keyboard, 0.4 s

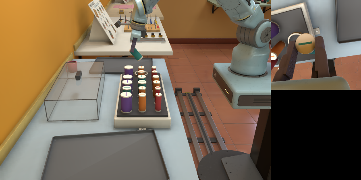R -14 350 1200, -23 97 2, 3 -1 100, 30. Base. Camera 514, 0 43 90, 100 0 0

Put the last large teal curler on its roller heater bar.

> a3 r21 s55 q1 j16 x10
